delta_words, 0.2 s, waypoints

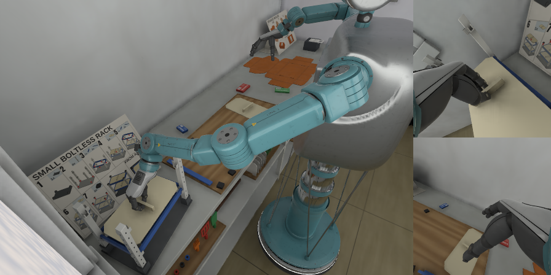R 252 481 1169, -25 92 -31, -79 -2 61, 96, tips 15 -12 123, 21 106 124, 4 106 125. L -268 686 467, -5 100 -2, 46 4 89, 5, tips 15 -35 125, 22 -56 126, 4 -55 126. Base. Camera 835, -4 65 76, 100 6 0

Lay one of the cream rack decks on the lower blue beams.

R right 0t500500500 L left 1 near 1 close 5t500488496i499506498m500506497
